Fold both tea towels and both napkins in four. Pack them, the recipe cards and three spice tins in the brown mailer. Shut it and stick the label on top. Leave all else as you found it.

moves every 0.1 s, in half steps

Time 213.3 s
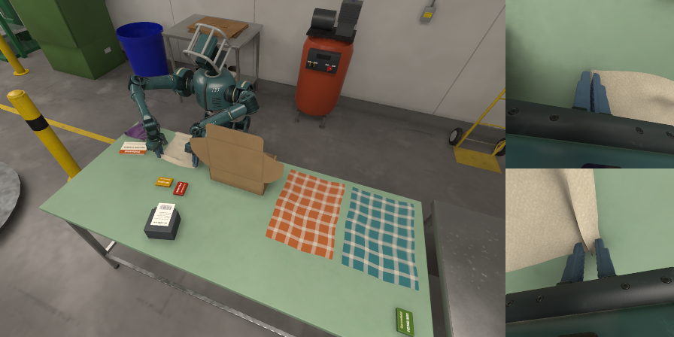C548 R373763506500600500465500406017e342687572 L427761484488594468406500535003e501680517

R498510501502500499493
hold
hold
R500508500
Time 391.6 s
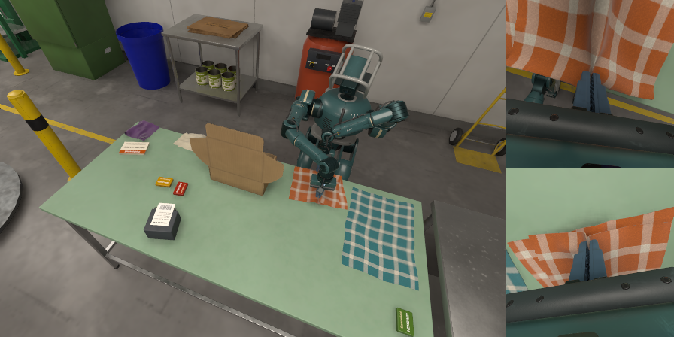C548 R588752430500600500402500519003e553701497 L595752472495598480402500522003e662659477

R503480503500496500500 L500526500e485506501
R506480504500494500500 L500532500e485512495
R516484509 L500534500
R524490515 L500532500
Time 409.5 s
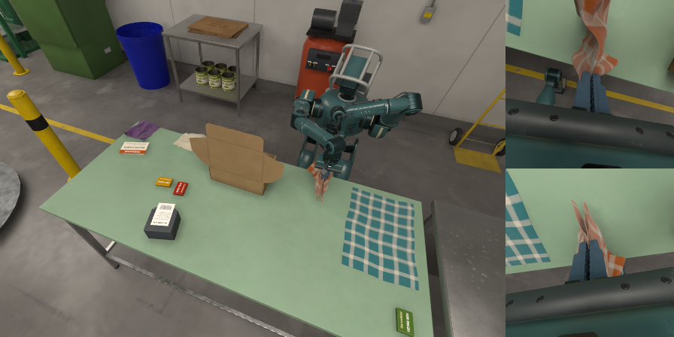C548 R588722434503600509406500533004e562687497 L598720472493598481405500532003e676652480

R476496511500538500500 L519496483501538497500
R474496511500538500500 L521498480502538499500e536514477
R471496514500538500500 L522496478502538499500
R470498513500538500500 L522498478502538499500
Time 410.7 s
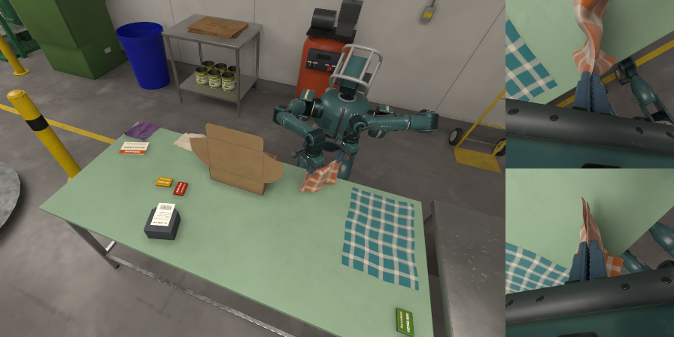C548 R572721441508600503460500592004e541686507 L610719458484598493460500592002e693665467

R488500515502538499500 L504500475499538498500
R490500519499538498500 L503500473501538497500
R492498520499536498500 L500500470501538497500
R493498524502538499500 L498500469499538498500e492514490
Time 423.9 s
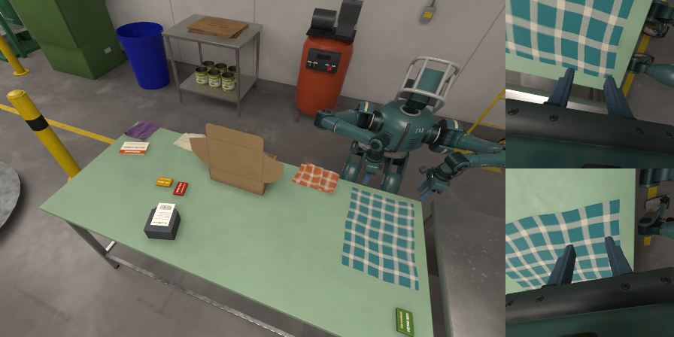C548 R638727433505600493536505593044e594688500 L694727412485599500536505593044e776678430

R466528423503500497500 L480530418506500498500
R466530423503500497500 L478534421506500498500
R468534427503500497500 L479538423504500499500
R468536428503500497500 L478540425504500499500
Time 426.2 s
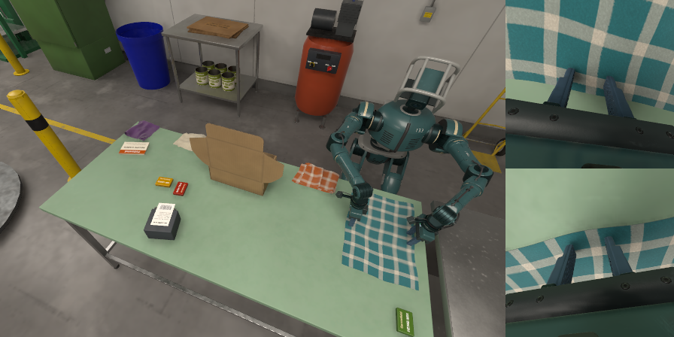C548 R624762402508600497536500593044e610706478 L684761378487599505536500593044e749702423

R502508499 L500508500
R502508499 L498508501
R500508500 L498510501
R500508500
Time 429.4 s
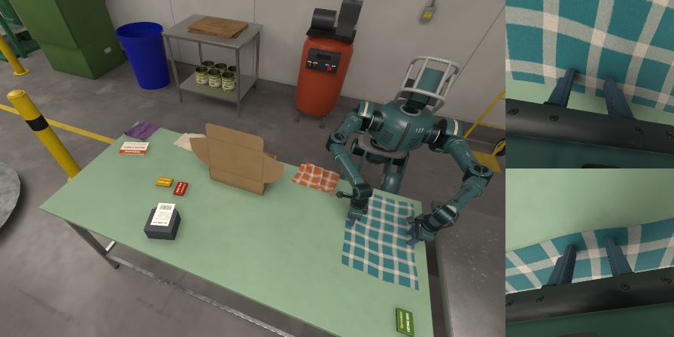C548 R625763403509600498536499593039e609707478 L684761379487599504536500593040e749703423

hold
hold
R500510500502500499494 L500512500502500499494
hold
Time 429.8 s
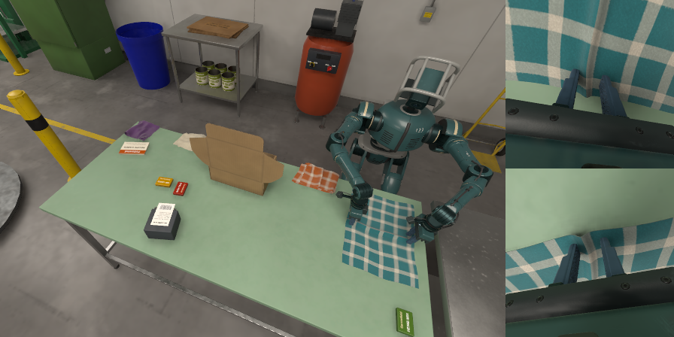C548 R625763403509600498536499593032e609707478 L684761379487599505536500593031e749703423

L500510500
hold
R500510500500500500493 L500510500500500500494
hold
R498510501
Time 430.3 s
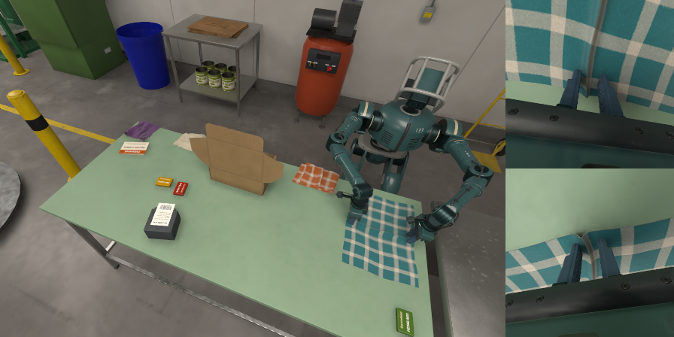C548 R625763403508600497536500593025e609707479 L684761379487599504536501593026e749702423

hold
R498510501502500499494 L500512500502500499493
hold
L500510500
hold
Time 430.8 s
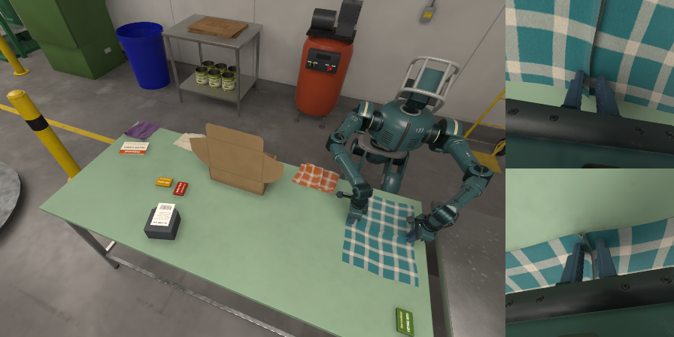C548 R625763403509600497536499593019e609707479 L684761379487599505536500593019e749703423

R500510500502500499494 L499510498500500500494
hold
hold
L500510500
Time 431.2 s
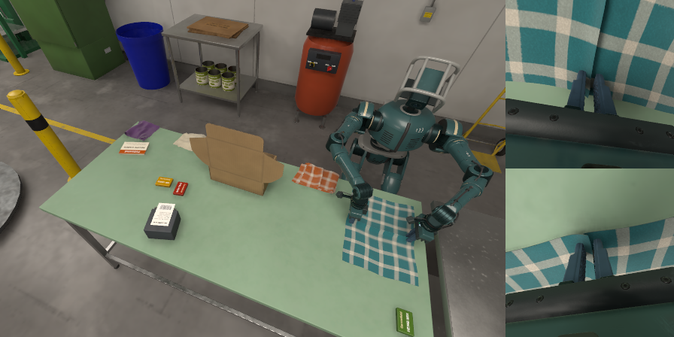C548 R625763403509600498536499593013e609707478 L684761379487599504536500593013e749703423

R500512500500500500493 L500510500502500499494
R500510500500500500493 L500510500502500499494
R498510501
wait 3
L500512500
hold
R498512501 L500510500
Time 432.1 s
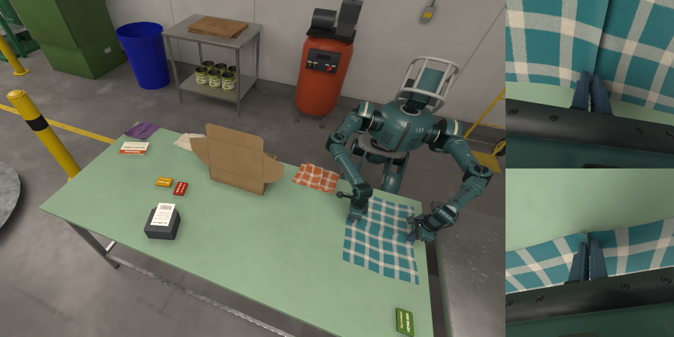C548 R625763402509600497536500593004e609707479 L684761379487599505536500593005e749703423

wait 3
R499510503 L500512500
hold
hold
L500510500
hold
R498512501
hold
R498510501
hold
L500512500
hold
L500510500
hold
R498512501
hold
R498510501
L500512500
hold
hold
L500510500
R498512501
hold
R498510501
hold
L500512500
hold
L500510500
hold
R498512501
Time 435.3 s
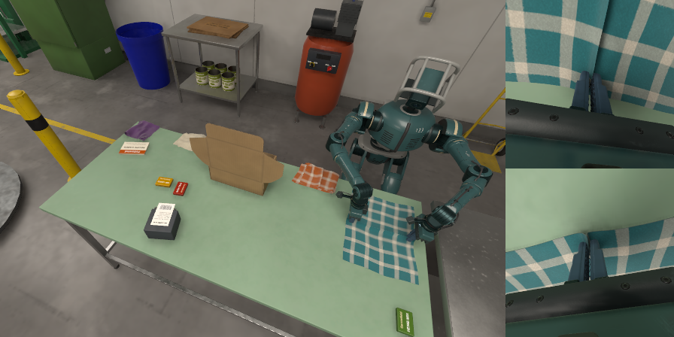C548 R625763403509600497536500593004e609707479 L684761378487599505536500593005e749703423

hold
R498510501
hold
L500512500
hold
L500510500
hold
R498512501
hold
R498510501
hold
L500512500
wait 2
R498508501 L500508500
R498504501 L500506500
R498502501 L500502500
R500498500502500499495 L501498502500500500495
R500492500 L501494502
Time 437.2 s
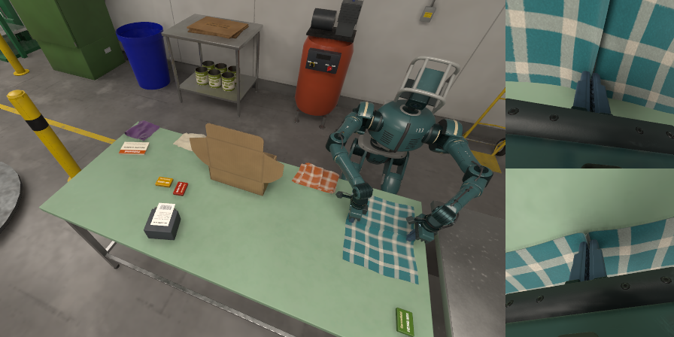C548 R625763403509600498536499593003e609707479 L684761379487599505536500593003e749703423

R500488500 L500490500
hold
L500496500
hold
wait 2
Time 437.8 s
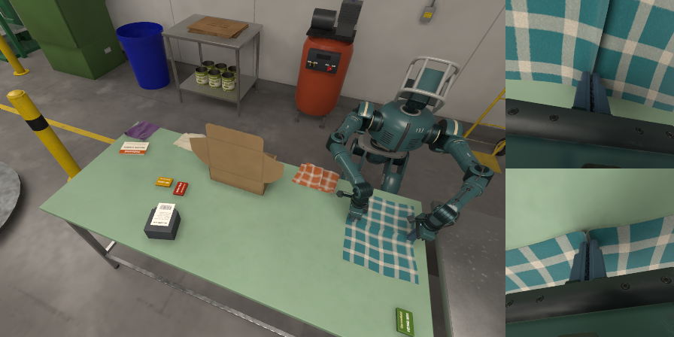C548 R625761403509600498536499593003e609706478 L684760379487599505536500593003e749702423

hold
hold
hold
L502502499
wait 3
R500484500496500501500 L499484498498500501500
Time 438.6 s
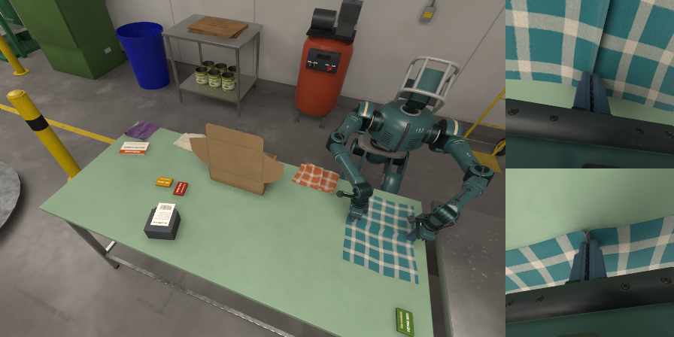C548 R625761403509600498536499593003e609706478 L685760379487599505536500593003e750702423

R500464500495500504500 L499464498494500502500
R500440500491500505500 L500442500491500503500
R503430501489500506500 L498432501489500504500
R503424501489498504500 L499424503489500504500e517456507
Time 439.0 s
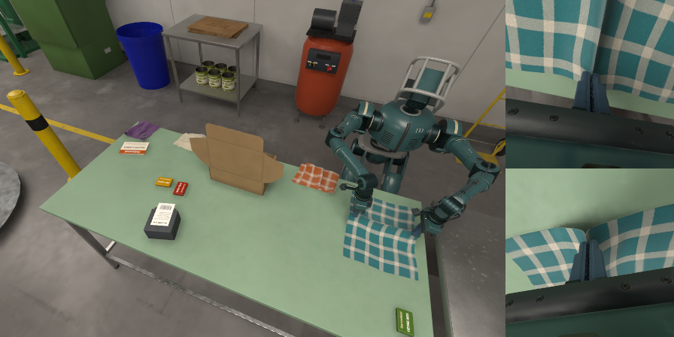C548 R625749403505599491535506593003e607701481 L684748378485599498536507593003e752697424

R503424501489498504500 L499424503491500503500e514456510
R503422501489500504500 L501422504491500503500e514458510
R501422504489500504500 L501422504491500503500e514464510
R501416504491500503500 L501416504489500504500e510460511
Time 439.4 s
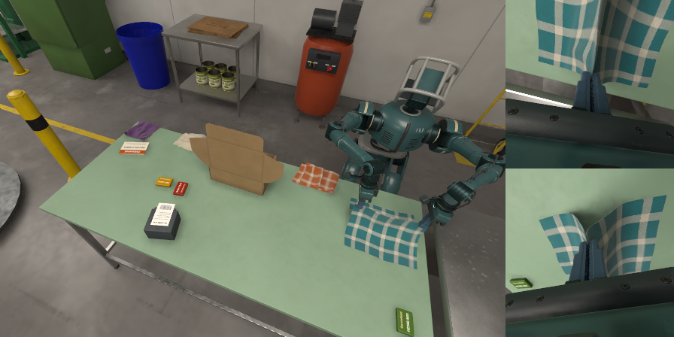C548 R625732403503599483535515593003e606693484 L684731379482598491535515592003e755688426

R502410506491500503500 L501412504491500503500e505458515
R505408507491500505500 L503408508492500503500e502456518
R503410508491500505500 L503410509492500503500e505460520
R505420509492500503500 L504420511491500503500e508464516
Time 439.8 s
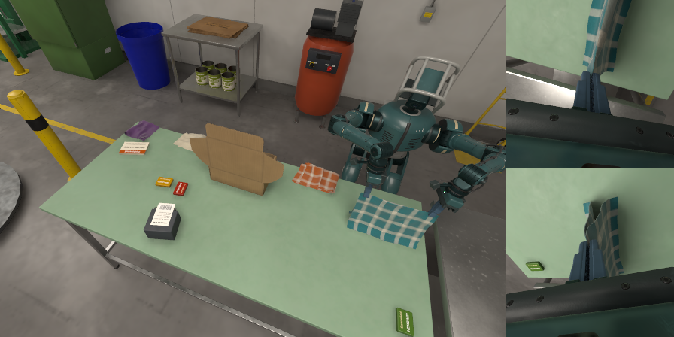C548 R626713404500597477534522591003e607685486 L685713381480597485535521591003e756679429

R507434513492500503500 L505436513492500503500e512472515
R507456519 L507456521e517478511
R510474528500500500500 L513472530e522482507
R516486545506500498500 L518484547504500499500e534486505
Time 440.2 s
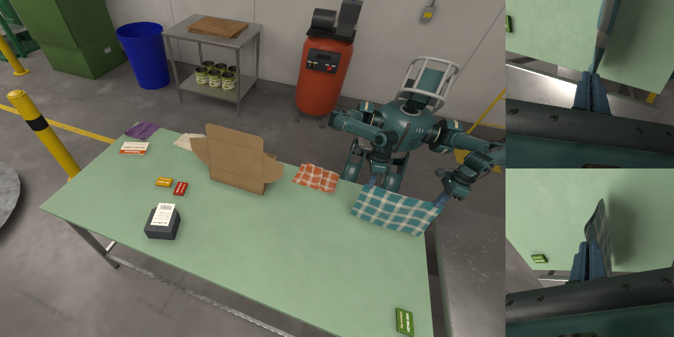C548 R627705409499597475534524591003e607680489 L687704386479596483535524591003e759674431

R524490563508500497500 L526490563508500497500e542488506
R530492580509500497500 L532492578509500497500e549488508
R533496588511500496500 L534494585511500496500e550488510
R533498588511500496500 L534496585511500496500
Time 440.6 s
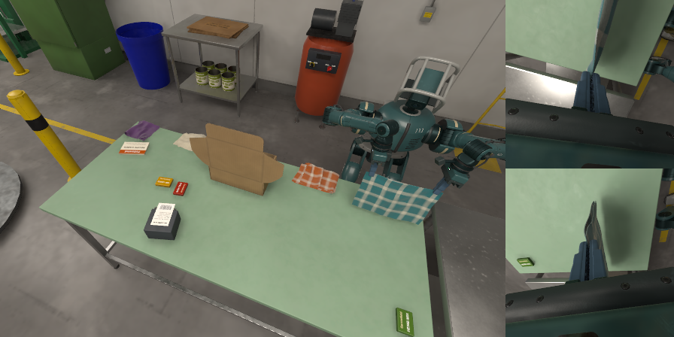C548 R634703425501598481535517592003e601679496 L693702402481598489535517592003e769672433

R532500584511500496500 L536498583511500496500
R530502579513500495500 L532502578511500496500
R529504577513500495500e483490536 L531504576511500494500
R528506575513500495500e485482541 L530504574511500494500
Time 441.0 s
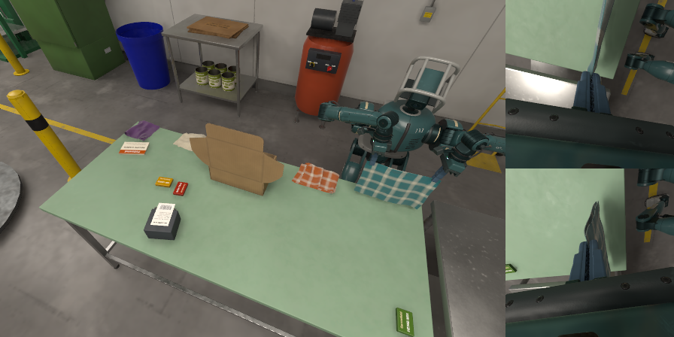C548 R640704441504599488535510593003e597678503 L699703418484599496535510593003e777671434

R528508575511500494500e486486539 L530506574511500494500
R526510569511500496500 L528508567511500496500
R522510562511500496500 L525508559511500496500e524498508
R517508549509500497500 L521508548509500497500e518496509
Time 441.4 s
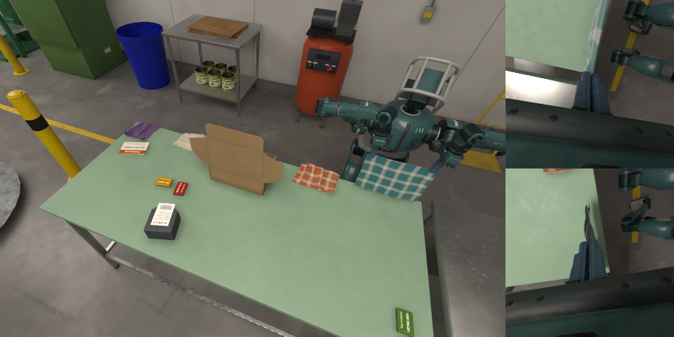C548 R645705455507600495535502594003e594677510 L704704432486599503535502593003e783671436

R513506536 L514506535
R506504517504500499500 L508504516503500497500
R500500506
R498500501
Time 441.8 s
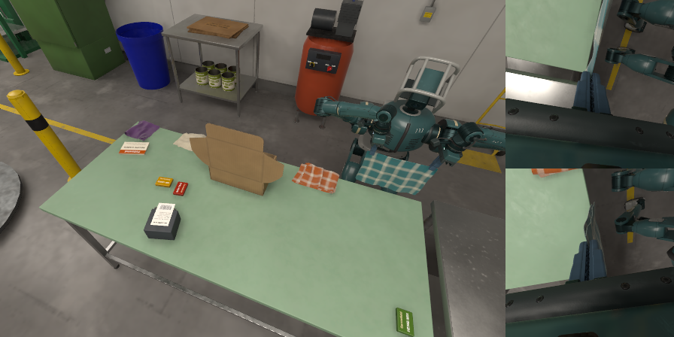C548 R646706458508600497535500594003e593677511 L706705435487599505535500593003e785670437

L499500498500500500500
hold
hold
hold
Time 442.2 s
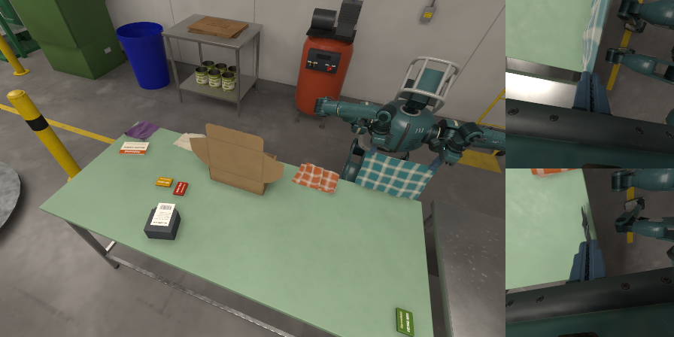C548 R646706459508600497535500594003e593677511 L706705435487599505536500593003e785670437

hold
hold
R497516492 L498516494
R495530487 L496530489
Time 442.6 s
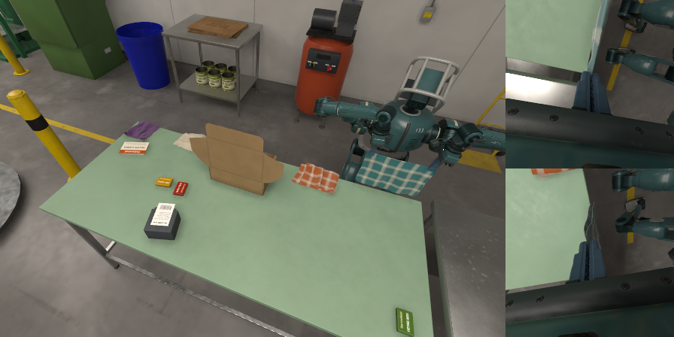C548 R646708458508600497535500594003e593678511 L705707435487599505535500593003e785671437

R489536474 L491536474
R484532461 L486532460
R480526448 L480526448
R477522440 L477522440e474510488
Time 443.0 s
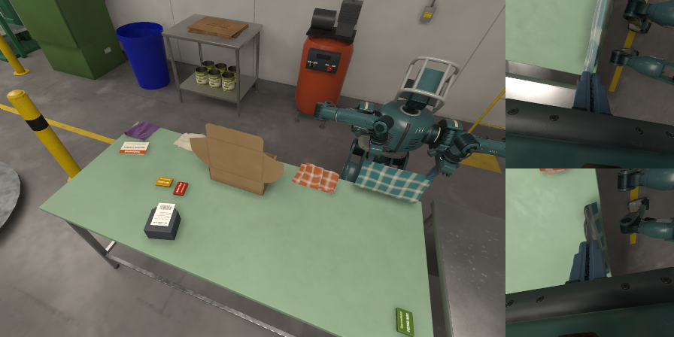C548 R643714449508600498535499594003e593681508 L702713426487599505535500593003e782674434

R478524442 L478524442e474508488
R479530446 L479530446e476514487
R480536448 L480538450e478520485
R481542452 L482542453e480522486
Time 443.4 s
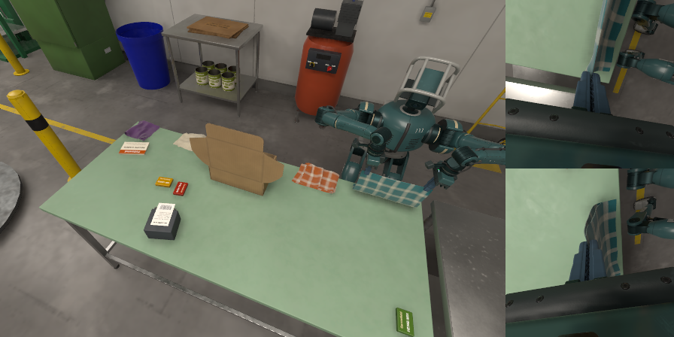C548 R639721438508600498535499594003e595684502 L698720415487599505535500594003e777677431

R482544453 L482546455e480522486
R482546455 L482546455e478522486
R482546455 L482546455e476522487
R483546457 L483546457e476524487
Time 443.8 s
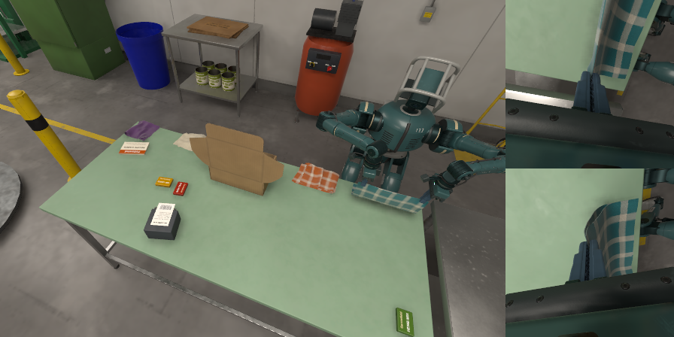C548 R635730429508600498535499594003e596688497 L695729406488599505535500594003e773682428

R485546457 L483546457501500502500e477524489
R485546457 L483546457
R483546457 L484546459
R484548459 L482548460
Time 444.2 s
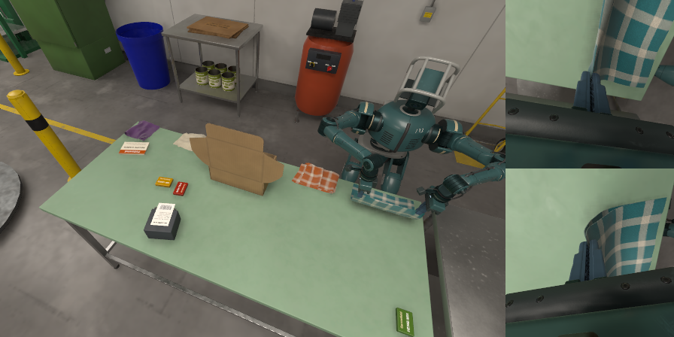C548 R632740420508600498535499594003e598693492 L691739397487599505535500593003e767687426

R484548459 L484548461
R485548458 L484550461
R486550460498500501500 L484550461
R485550463 L485550463
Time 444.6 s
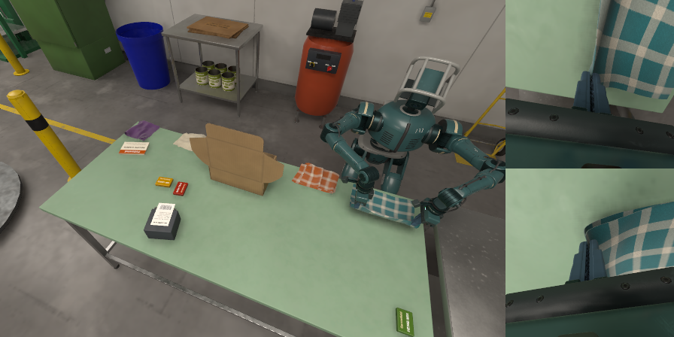C548 R629751412508600498535500594003e602698486 L688750389487599505535500594003e761694424

R486546465 L486546467
R489540468 L487542470e471522497
R491532475 L489534476e477514500
R494524483 L494524483
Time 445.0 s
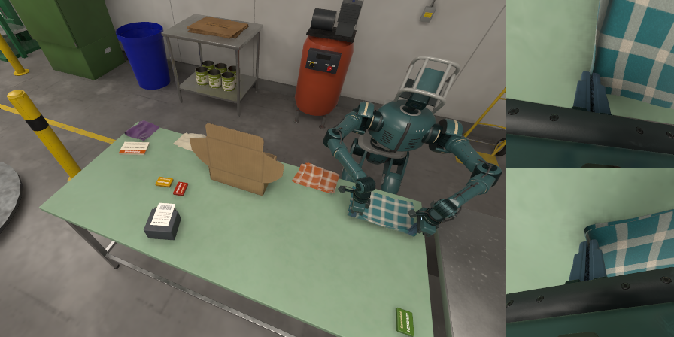C548 R626759407508600497535500594003e605702482 L686758384487599505535500594003e755699423

R497514491 L497512492
R499506498 L499504496
hold
hold
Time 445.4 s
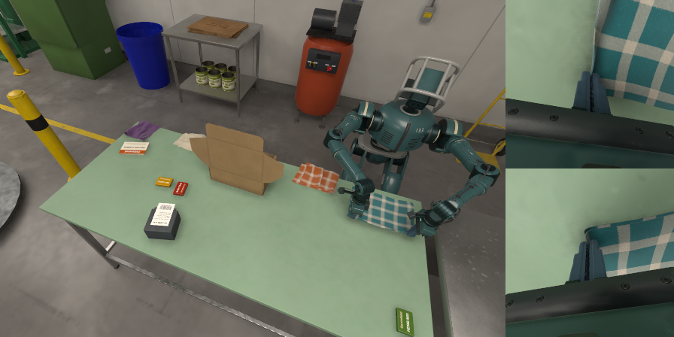C548 R626760406507600497535500594003e606703481 L686759383487599505535500594003e754700423

R500500500500500500520 L501500502500500500520
hold
L500500500
hold
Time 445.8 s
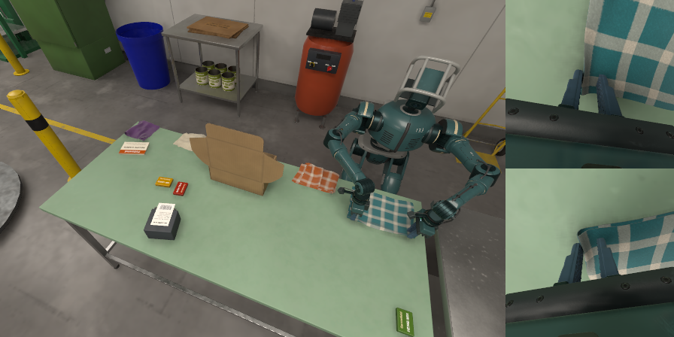C548 R626760406507600497535500594023e606703481 L686759383487599505535500594023e754700423

hold
hold
R497482491496500501522 L495484487496500501522
R493464481491500503500 L491466475492500503500
R495440485489498504500 L492440484489498504500
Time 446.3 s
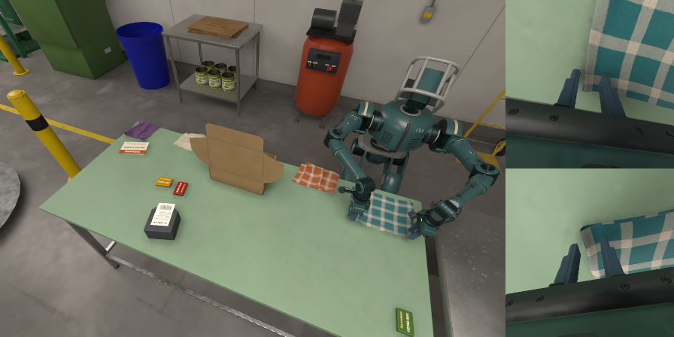C548 R626756404506600494535503594035e606702481 L685756381486599502535503593034e753699423

R498428494489494504500 L497426499489494504500
R502436499493482505500 L504436511493482505500
R503456501499470504500 L505458515499470503500e522466507
R507472502503464503500e513480495 L505474520503466501500
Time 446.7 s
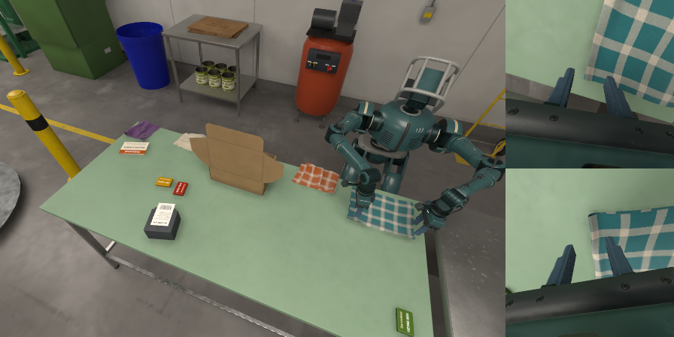C548 R626744403505599490523508597045e607696482 L685743382484599496524508597045e757692424

R509472501501464502500 L502476523503464501500
R511474502501464504500 L502478529503464501500
R511476502501464504500 L501480534503464501500
R513480502503464503500 L503482537503464501500
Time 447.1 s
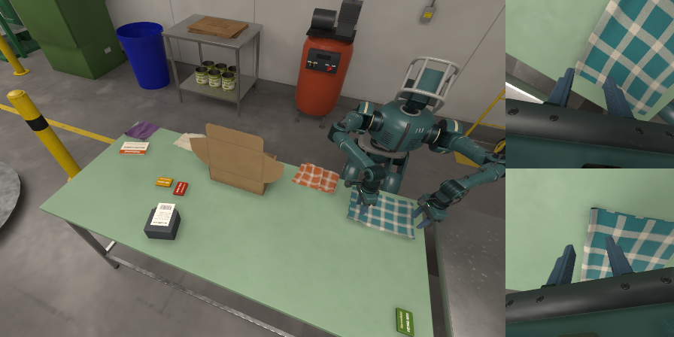C548 R628739404505600493497508600045e609693481 L685739387484599493498507600045e761687426

R517482500503466503500 L501482540503464501500
R521484499501466504500 L501484544503464501500
R522484501501464504500 L500486549503464503500e514472510
R522486501501464504500 L500488553503464503500
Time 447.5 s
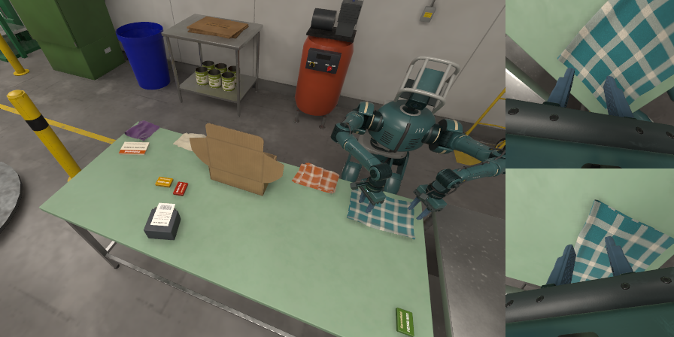C548 R632735404504600496472505596045e612691479 L685735397485598490472505596045e764682427

R525488500501464504500 L499490558503464501500
R527490499501464504500 L498492562503464501500
R527492499501464504500 L500492566503464501500
R530494500504464505500 L499494570504464501500e503470516
